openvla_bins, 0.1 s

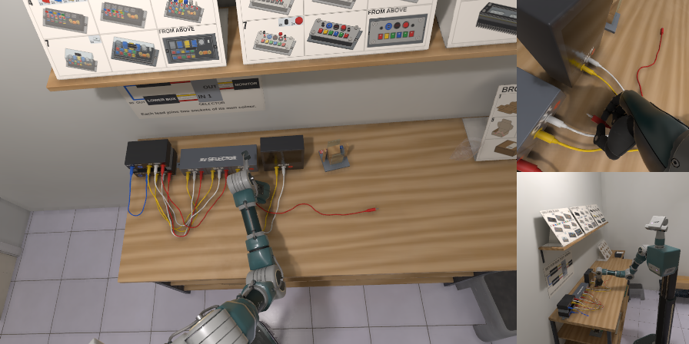R -20 74 1342, -32 21 92, 94 13 30, 0, tips 20 35 107, 19 56 108, 7 45 62, -10 43 56, -22 42 51. Base. Camera 1276, -10 -41 -91

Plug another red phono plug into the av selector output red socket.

126 121 133 130 127 127 1 128 128 128 128 128 128 128 128 128 128 128 128 128 128 128 128 128 128
